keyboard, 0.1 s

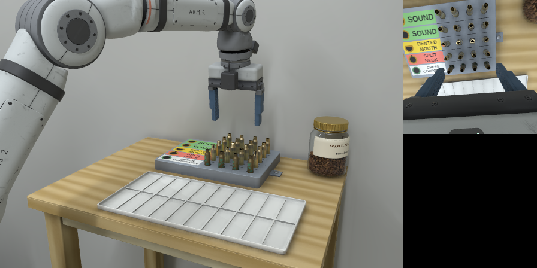R 79 212 830, 5 99 11, 90 1 -45, 93. Camera 355, 0 29 96, 100 0 0

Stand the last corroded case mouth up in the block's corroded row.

> z17
